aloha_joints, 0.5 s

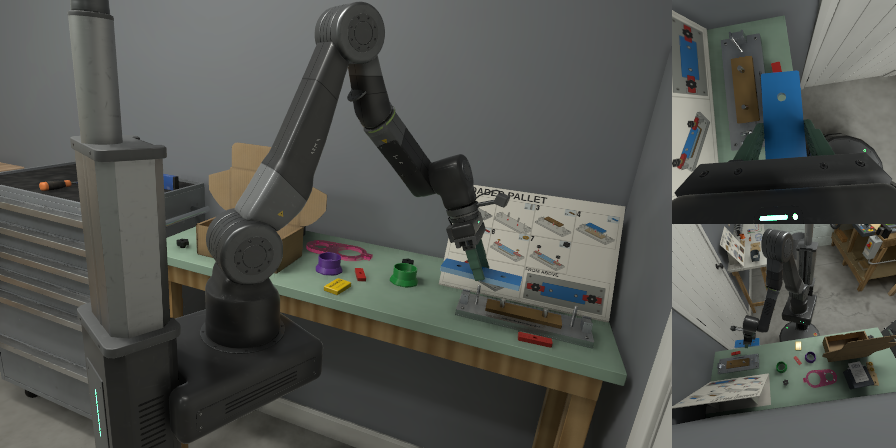R joints 14 33 100 -35 36 -98, 521 -244 1005, 17 -38 -91, -93 -36 -2, 56. Torso joints 499. Base. Camera -362 -682 1382, 66 69 -30, 73 -68 7
[0.239, 0.582, 1.748, -0.606, 0.622, -1.707, 0.51, 0.499, 0.000, 0.000, 0.000]

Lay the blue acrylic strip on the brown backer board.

[0.286, 0.846, 1.383, -0.527, 0.649, -1.798, 0.42, 0.499, 0.000, 0.000, 0.000]
